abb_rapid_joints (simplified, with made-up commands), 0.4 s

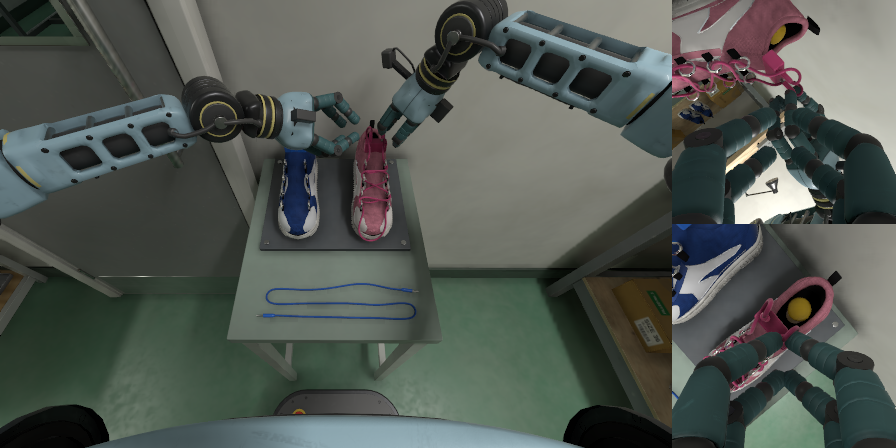R joints 98 36 -93 83 -84 71 -93, 604 -111 1008, 24 27 -93, 77 -64 2, 0, tips 19 -8 131, 19 8 132, -19 5 131, -19 -5 131. L joints 85 45 -88 105 -85 26 32, 561 -16 1051, 39 -81 -44, 74 0 67, 12, tips 19 14 131, 19 -14 131, -19 -14 131, -19 14 131. Torso joints 682. Base. Head 0 55. Camera 142 0 1371, 56 0 -83, 0 -100 0
T_ROB_R: MoveAbsJ [98.1,35.7,-92.8,82.7,-83.9,71.2,-93.5], v10, fine, tool0;
T_ROB_R: g_MoveTo 0.4;
T_ROB_R: Set_thumb [18.6,-8.3,130.8];
T_ROB_R: Set_index [18.6,8.3,131.6];
T_ROB_R: Set_middle [-18.6,5.4,131.4];
T_ROB_R: Set_ring [-18.6,-5.3,131.4];
T_ROB_L: MoveAbsJ [85.4,45.3,-87.6,105.4,-85.2,26.0,32.1], v10, fine, tool0;
T_ROB_L: g_MoveTo 11.7;
T_ROB_L: Set_thumb [18.8,14.1,131.0];
T_ROB_L: Set_index [18.6,-13.9,131.4];
T_ROB_L: Set_middle [-18.6,-14.0,130.9];
T_ROB_L: Set_ring [-18.6,14.0,130.9];
Set_torso [681.9];
Set_base [0.0,0.0,0.0];
Set_head [0.1,55.0];

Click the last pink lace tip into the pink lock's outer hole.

T_ROB_R: MoveAbsJ [97.4,35.5,-93.1,82.4,-84.3,70.5,-93.6], v20, fine, tool0;
T_ROB_R: g_MoveTo 0.0;
T_ROB_R: Set_thumb [18.6,3.5,125.0];
T_ROB_R: Set_index [18.6,-11.6,121.7];
T_ROB_R: Set_middle [-18.6,-13.4,121.5];
T_ROB_R: Set_ring [-18.6,13.5,121.5];
T_ROB_L: MoveAbsJ [85.3,45.2,-87.5,105.2,-85.0,26.0,31.9], v10, fine, tool0;
T_ROB_L: g_MoveTo 11.5;
T_ROB_L: Set_index [18.6,-13.8,131.5];
T_ROB_L: Set_middle [-18.6,-14.8,131.5];
T_ROB_L: Set_ring [-18.6,14.7,131.5];
Set_base [0.0,0.1,0.0];
